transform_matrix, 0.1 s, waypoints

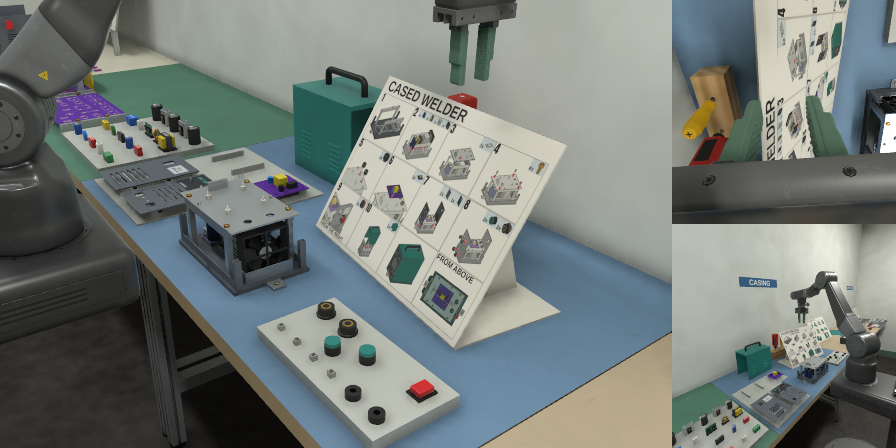R 624 -292 1123, 1 1 -100, -100 2 -1, 36. Base. Camera -54 -946 1339, 51 74 -44, 82 -57 0
matrix: -0.016 -1.000 0.010 0.624 -1.000 0.016 0.008 -0.292 -0.008 -0.009 -1.000 1.123; gripper: 0.036
base: 0.000 0.000 0.000

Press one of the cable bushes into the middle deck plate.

matrix: -0.025 -1.000 -0.003 0.571 -1.000 0.025 0.002 -0.339 -0.002 0.003 -1.000 1.120
